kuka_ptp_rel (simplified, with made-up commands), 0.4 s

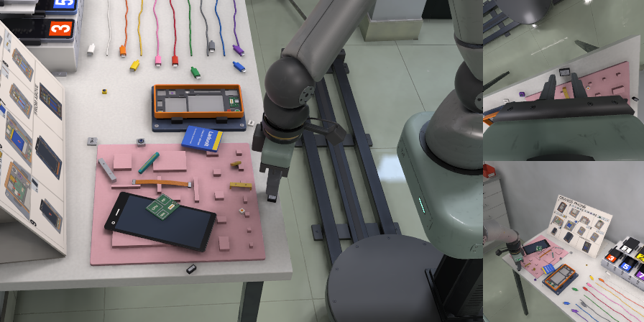R joints 18 22 40 122 -21 43 -126, 435 117 36, -1 0 -100, 31 95 0, 30. Torso joints 414. Camera 645 898 918, -13 -68 -72, -99 10 8

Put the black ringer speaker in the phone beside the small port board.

PTP_REL {A1 -0.61, A2 1.07, A3 -0.24, A4 1.00, A5 -1.82, A6 -2.08, A7 -0.46}
